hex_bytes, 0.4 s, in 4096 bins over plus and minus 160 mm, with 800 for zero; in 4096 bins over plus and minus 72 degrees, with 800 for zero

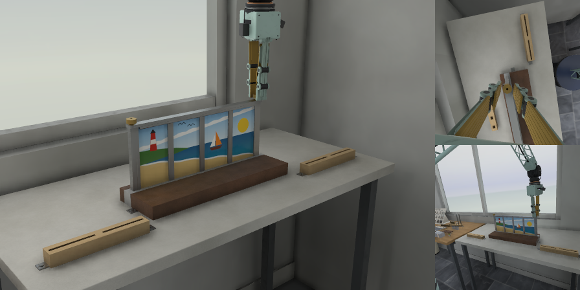R 127 321 1542, 0 100 0, 37 0 -93, 37. Base. Camera 567, 0 31 95, 100 -1 0

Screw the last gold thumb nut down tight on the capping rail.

8007FE7F780480241DCA8800800800
